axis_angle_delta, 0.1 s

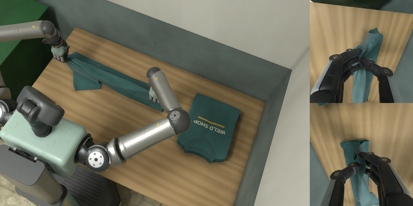R 565 -294 144, 18 -1 -98, -98 2 -18, 2, tips 0 -7 143, 23 3 144, 0 12 147, -23 5 145. L 568 282 159, 18 0 -98, 98 -3 18, 1, tips 0 6 142, 23 -8 145, 0 -13 146, -23 -8 144. Base. Camera -246 -539 1671, 45 14 -88, 41 -91 6

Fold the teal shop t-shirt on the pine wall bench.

right position: -1.1 0.0 -1.5; rotation: -0.05 -0.87 0.48 0.6; gripper: 0.0; thumb: 0.0 0.9 -0.4; index: 0.0 0.0 0.0; middle: 0.0 -1.1 -0.4; ring: 0.0 -0.3 -0.1
left position: -1.4 0.0 -1.6; rotation: -0.82 -0.54 0.20 0.4; gripper: 0.0; thumb: 0.0 -0.6 -0.3; index: 0.0 0.2 -0.1; middle: 0.0 0.7 -0.3; ring: 0.0 0.1 -0.1
base: 0.0 0.0 0.0
